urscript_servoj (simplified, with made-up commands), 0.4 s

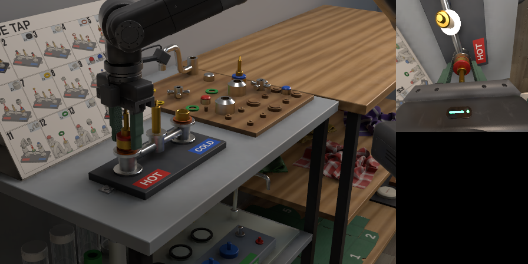R joints -92 61 50 0 69 148, 105 673 85, 0 0 -100, -83 -56 0, 45. Torso joints 476. Base. Camera -925 768 546, 89 -20 -40, -21 -98 1
servoj([-1.5990, 1.0671, 0.8762, 0.0021, 1.1985, 2.5797])
rq_move(151)
set_torso([0.476])
set_base([0.000, 0.000, 0.0000])

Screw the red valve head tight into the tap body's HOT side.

servoj([-1.6004, 1.0659, 0.8770, -0.0028, 1.1999, 1.6138])
set_base([0.000, 0.000, 0.0001])
